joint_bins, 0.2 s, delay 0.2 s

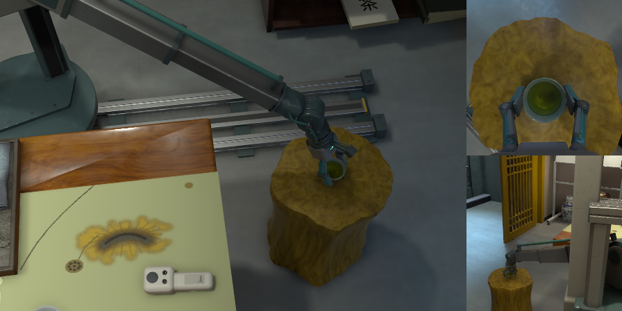R joints -50 66 242 264 -13 -41 -153, 709 724 426, 39 23 -89, 50 -86 -1, 68. Torso joints 535. Base. Camera 1402 91 2096, -45 21 -87, 41 91 0

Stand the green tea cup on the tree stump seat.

128 128 128 128 128 128 128 254 128 128 128 128
